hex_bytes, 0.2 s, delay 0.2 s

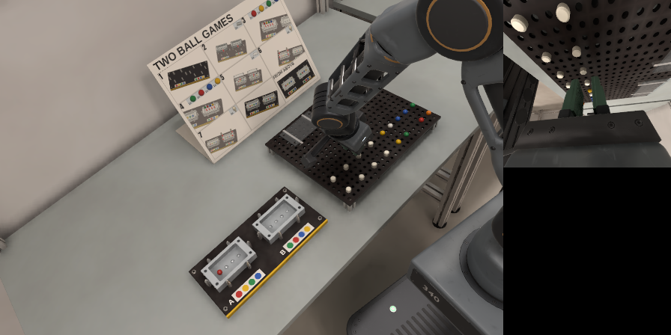R 103 697 572, 28 93 25, -67 0 74, 17. Base. Camera 751, -15 78 60, 98 19 0

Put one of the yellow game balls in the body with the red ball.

63D7E08E6800800800D09800800800
